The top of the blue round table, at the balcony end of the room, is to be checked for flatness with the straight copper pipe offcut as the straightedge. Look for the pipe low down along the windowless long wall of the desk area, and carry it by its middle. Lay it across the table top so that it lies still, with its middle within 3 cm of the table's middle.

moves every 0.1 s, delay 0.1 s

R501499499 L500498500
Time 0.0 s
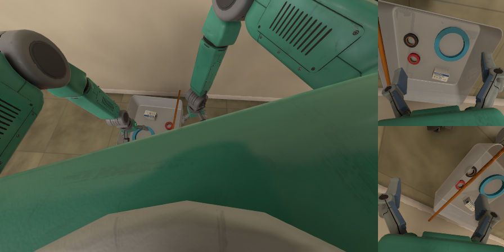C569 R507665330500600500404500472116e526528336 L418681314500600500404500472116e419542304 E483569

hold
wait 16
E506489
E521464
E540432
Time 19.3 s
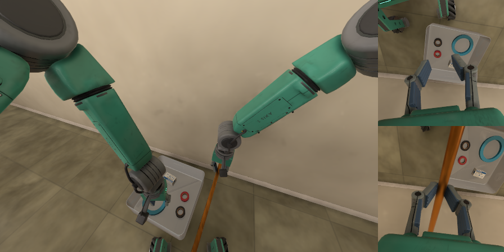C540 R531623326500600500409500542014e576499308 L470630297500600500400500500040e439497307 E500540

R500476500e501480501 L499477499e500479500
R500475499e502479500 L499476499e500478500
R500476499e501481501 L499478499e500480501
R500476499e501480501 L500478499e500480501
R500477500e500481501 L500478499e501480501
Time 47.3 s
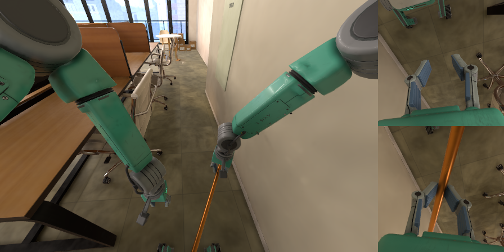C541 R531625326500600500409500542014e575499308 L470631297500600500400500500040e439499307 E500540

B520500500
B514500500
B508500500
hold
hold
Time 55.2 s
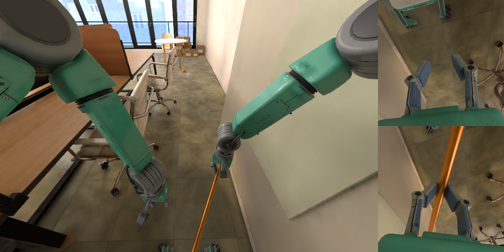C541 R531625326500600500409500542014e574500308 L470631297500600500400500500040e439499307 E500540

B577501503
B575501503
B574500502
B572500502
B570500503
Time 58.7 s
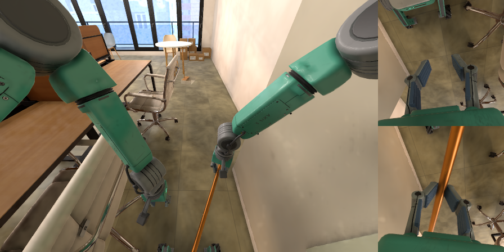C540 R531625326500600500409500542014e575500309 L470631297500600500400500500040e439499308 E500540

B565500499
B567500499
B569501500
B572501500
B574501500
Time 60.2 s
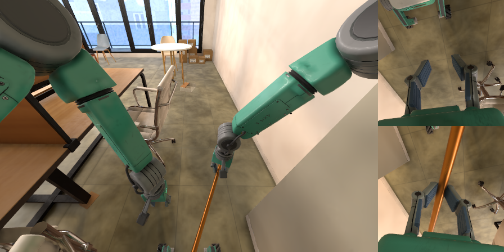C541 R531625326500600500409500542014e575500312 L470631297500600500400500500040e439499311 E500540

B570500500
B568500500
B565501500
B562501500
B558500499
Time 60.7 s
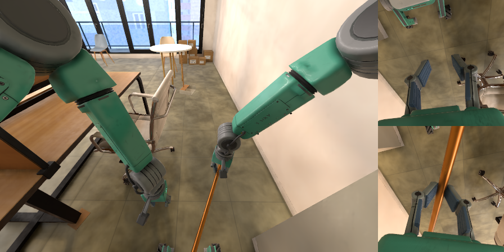C541 R531625326500600500409500542014e574499311 L470631297500600500400500500040e439499310 E500540

B555500499
B551500500
B547500500
B543500500
B538500500
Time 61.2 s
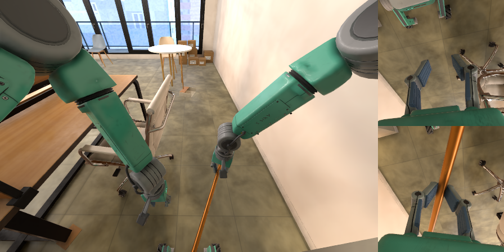C541 R531625326500600500409500542014e575499310 L470631297500600500400500500040e439499309 E500540

B533500500
B528500500
B524501500
B519501500
B514500500
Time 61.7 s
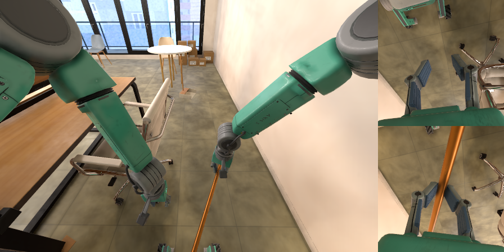C541 R531625326500600500409500542014e574499309 L470631297500600500400500500040e439499308 E500540

B508500500
hold
hold
hold
hold
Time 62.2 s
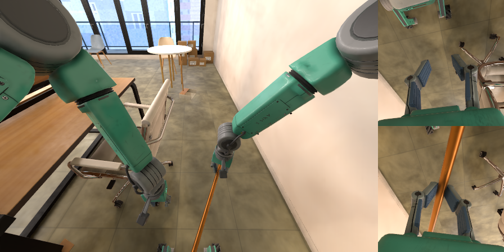C540 R531625326500600500409500542014e574499308 L470631297500600500400500500040e439499307 E500540

hold
hold
hold
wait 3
B502500499
B511499493
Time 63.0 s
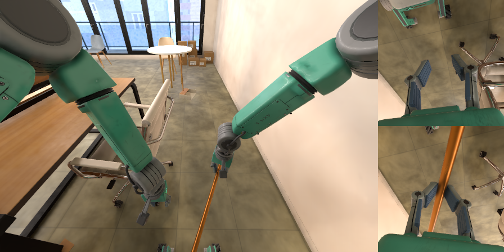C540 R531625326500600500409500542014e575500308 L470631297500600500400500500040e439499308 E500540

B525498484
B540496476
B552494469
B559493464
B561493462
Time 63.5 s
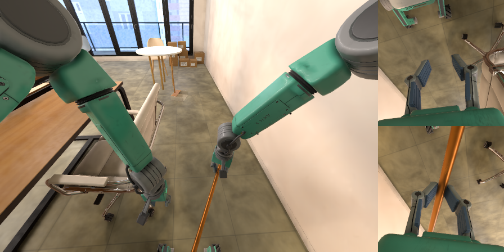C541 R531625326500600500409500542014e574500306 L470632297500600500400500500040e438499303 E500540

B559493463
B554494467
B545495472
B532497480
B517498489
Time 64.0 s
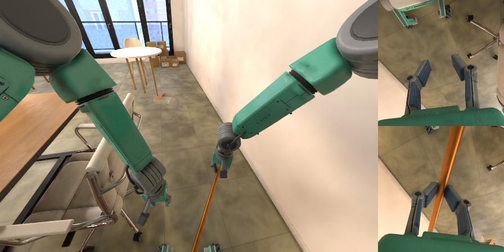C541 R531625326500600500409500542014e574499307 L470631296500600500400500500040e439499306 E500540

B506500497
B505500500
B511500501
B518499501
B524499501
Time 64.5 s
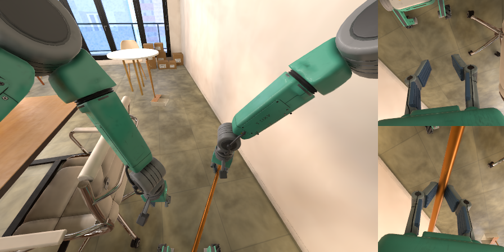C540 R531624327500600501409500542014e575500309 L470631297500600500400500500040e439499308 E500540

B530499500
B536499500
B541498501
B546498501
B551498501
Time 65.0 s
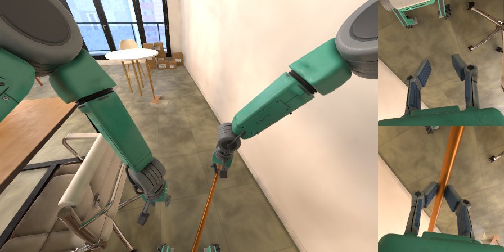C540 R531625326500600500409500542014e575500308 L470631297500600500400500500040e439499308 E500540

B555499501
B559499501
B563498501
B567497501
B569497501
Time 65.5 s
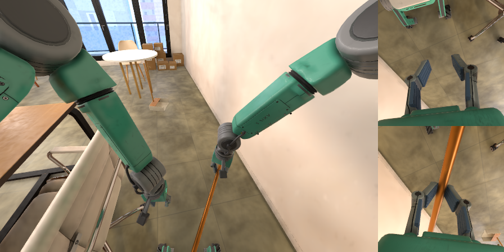C540 R531625326500600500409500542014e575500308 L470631297500600500400500500040e440499308 E500540

B571498501
B573498501
B575498501
B576497501
B577497501
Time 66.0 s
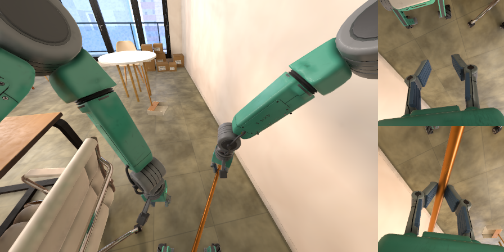C541 R531625326500600500409500542014e575500308 L470631297500600500400500500040e439499307 E500540

B577498501
B576498501
B574498501
B573497502
B571498501
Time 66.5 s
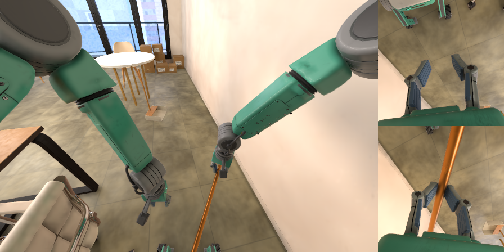C541 R531625326500600500409500542014e575499308 L470631297500600500400500500040e439499307 E500540

B569498501
B566498501
B562498501
B559498501
B555498501
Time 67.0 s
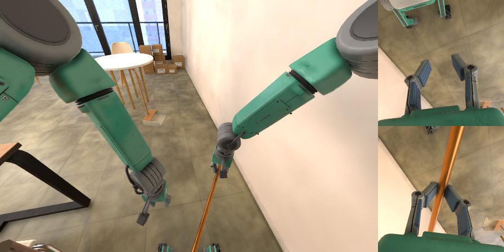C541 R531625326500600500409500542014e574499305 L470631297500600500400500500040e439499304 E500540

B550498501
B545498501
B540499501
B535499500
B529499500
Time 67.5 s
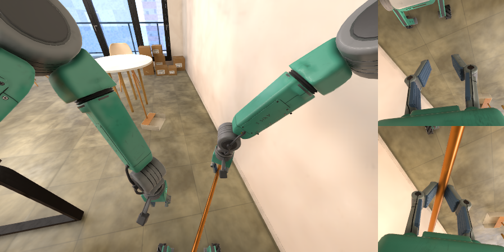C541 R531625326500600500409500542014e574499308 L470631297500600500400500500040e439499307 E500540

B523499500
B517500501
B511500500
B506500500
B504499501
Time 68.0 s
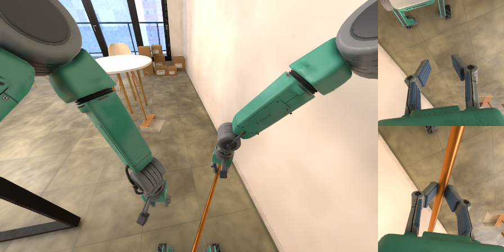C541 R531625326500600500409500542014e575499308 L470631297500600500400500500040e439499307 E500540

B509499504
B517499507
B526499509
B533499512
B540499515
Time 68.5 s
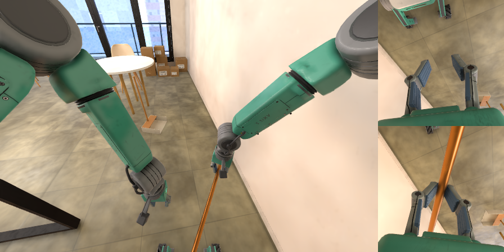C540 R531625327500600500409500542014e574500309 L470631297500600500400500500040e439499308 E500540

B547499518
B554499520
B559499522
B563499524
B567499525
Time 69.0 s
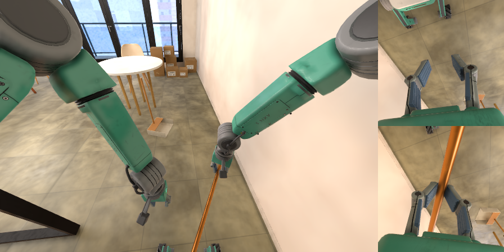C541 R531625326500600500409500542014e574500308 L470631297500600500400500500040e439499307 E500540

B571499526
B572499527
B573499528
B574498528
B574498528
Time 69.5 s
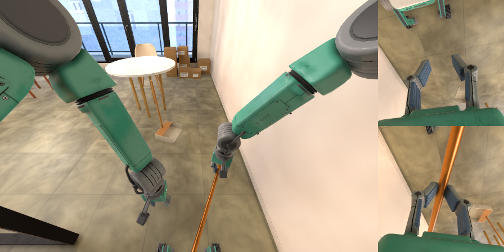C540 R531625326500600500409500542014e574500308 L470631297500600500400500500040e439499308 E500540

B572499527
B569499526
B566499525
B562499524
B558499522
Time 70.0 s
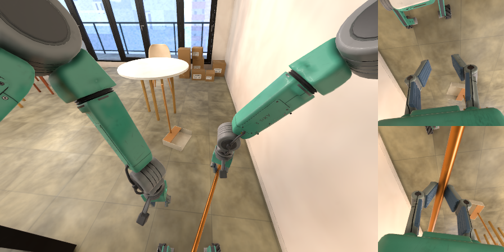C541 R531625326500600500409500542014e575499304 L470631297500600500400500500040e439499304 E500540

B552499520
B545499517
B538499514
B532499512
B524499509
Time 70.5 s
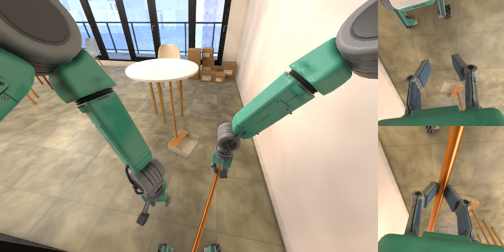C541 R531625326500600500409500542014e574499308 L470631297500600500400500500040e439499307 E500540

B516499506
B508499503
B504500503
B507499506
B515499511
